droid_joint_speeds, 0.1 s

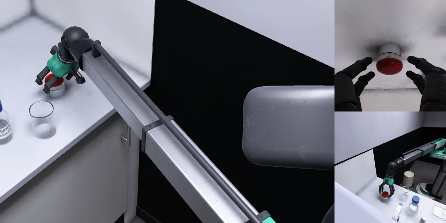R joints -72 294 294 9 -64 -110, 383 1130 960, 0 47 -88, -100 1 0, 74, tips 18 -45 147, 18 45 147, -18 45 147, -18 -45 147. Torso joints 848. Camera -354 188 1987, 59 40 -70, 61 -79 7

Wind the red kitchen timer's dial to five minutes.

[0.00, 0.009, 0.010, 0.00, 0.00, 0.00, 0.52, 0.000, 0.021, 0.000, 0.000, -0.030, 0.000, 0.000, -0.030, 0.000, 0.000, 0.030, 0.000, -0.008]
